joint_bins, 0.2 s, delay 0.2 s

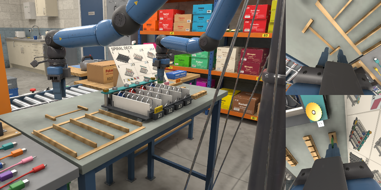R joints 16 18 77 0 -94 -99, 530 -347 925, 1 0 -100, 99 -12 1, 4. L joints 8 41 43 0 -84 -160, 650 301 950, -1 0 -100, -48 88 1, 33. Torso joints 830. Base. Camera -141 920 1219, 51 -82 -27, -85 -53 1

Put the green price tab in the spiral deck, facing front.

122 107 167 128 110 134 0 128 129 127 128 129 128 88 128 128 128 128
